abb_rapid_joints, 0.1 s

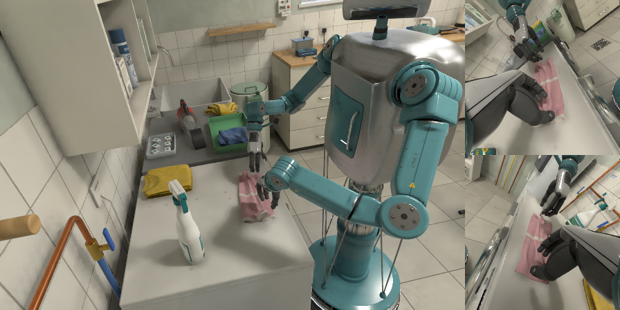R joints 30 29 -38 108 56 -73 -26, 418 -85 915, 2 3 -100, 34 94 3, 34, tips 15 23 124, 21 71 126, 4 72 125. L joints 33 38 -41 107 66 -68 -30, 419 126 915, 2 -3 -100, -31 95 -3, 34, tips 15 -23 124, 21 -71 125, 4 -71 125. Torso joints 377. Base. Camera 562 820 1555, -5 -84 -53, -99 12 -10
T_ROB_R: MoveAbsJ [30.1,28.7,-38.0,107.8,56.3,-73.0,-26.0], vmax, fine, tool0;
T_ROB_R: g_MoveTo 33.8;
T_ROB_R: Set_thumb [14.9,22.8,124.1];
T_ROB_R: Set_index [21.3,71.4,125.6];
T_ROB_R: Set_middle [3.8,71.8,125.0];
T_ROB_L: MoveAbsJ [33.0,38.2,-41.4,107.3,66.1,-67.5,-30.1], vmax, fine, tool0;
T_ROB_L: g_MoveTo 33.7;
T_ROB_L: Set_thumb [15.0,-22.6,124.2];
T_ROB_L: Set_index [20.8,-71.1,125.3];
T_ROB_L: Set_middle [4.0,-71.4,125.1];
Set_torso [376.9];
Set_base [0.0,0.0,0.0];

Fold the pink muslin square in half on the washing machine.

T_ROB_R: MoveAbsJ [32.2,27.8,-40.5,104.2,61.1,-73.9,-34.6], vmax, fine, tool0;
T_ROB_R: g_MoveTo 33.9;
T_ROB_R: Set_thumb [15.1,22.7,124.1];
T_ROB_R: Set_index [21.3,71.8,125.5];
T_ROB_R: Set_middle [3.8,71.9,125.0];
T_ROB_L: MoveAbsJ [35.1,36.5,-43.7,103.7,70.2,-69.5,-38.6], vmax, fine, tool0;
T_ROB_L: g_MoveTo 33.8;
T_ROB_L: Set_thumb [15.2,-22.4,124.2];
T_ROB_L: Set_middle [4.0,-71.8,125.1];
